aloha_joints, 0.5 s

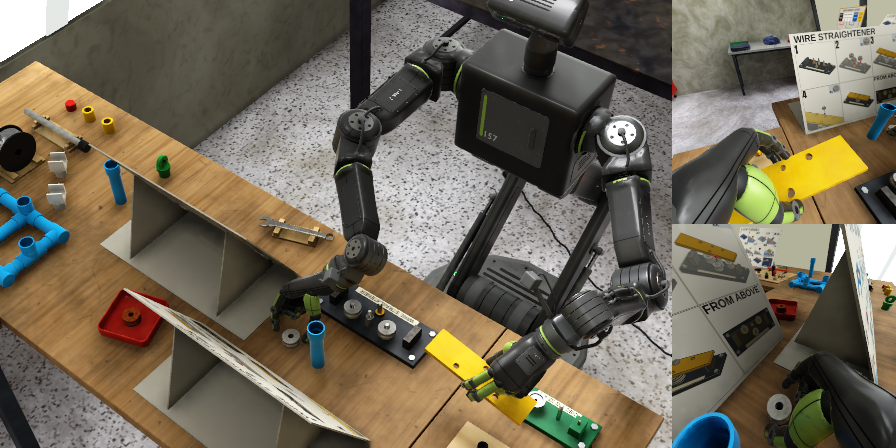R joints 93 3 -103 49 -127 83 -39, 716 -99 30, 52 12 -84, 20 -98 -1, 31, tips 15 15 124, 15 78 126, 6 44 74, -10 40 66, -22 40 59. L joints 66 36 -22 70 66 -84 23, 635 275 132, 0 -54 -84, -100 0 0, 51, tips 15 -15 124, 24 -80 126, 6 -81 126, -10 -43 56, -22 -41 51. Torso joints 316. Base. Camera 1489 669 1497, -52 -44 -73, -63 78 -2
[1.153, 0.633, -0.379, 1.225, 1.158, -1.465, 0.405, 0.53, 0.015, -0.015, 0.124, 0.024, -0.080, 0.126, 0.006, -0.081, 0.126, -0.010, -0.043, 0.056, -0.022, -0.041, 0.051, 1.619, 0.050, -1.794, 0.855, -2.222, 1.449, -0.676, 0.32, 0.015, 0.015, 0.124, 0.015, 0.078, 0.126, 0.006, 0.044, 0.074, -0.010, 0.040, 0.066, -0.022, 0.040, 0.059, 0.316, 0.000, 0.000, 0.000]

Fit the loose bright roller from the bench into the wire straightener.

[1.155, 0.633, -0.379, 1.224, 1.158, -1.466, 0.405, 0.38, 0.018, -0.047, 0.116, 0.023, -0.064, 0.123, 0.006, -0.065, 0.122, -0.010, -0.043, 0.055, -0.021, -0.041, 0.052, 1.594, 0.047, -1.806, 0.849, -2.235, 1.429, -0.657, 0.32, 0.015, 0.015, 0.124, 0.015, 0.079, 0.126, 0.006, 0.043, 0.074, -0.010, 0.040, 0.066, -0.021, 0.040, 0.058, 0.316, 0.000, 0.000, 0.000]
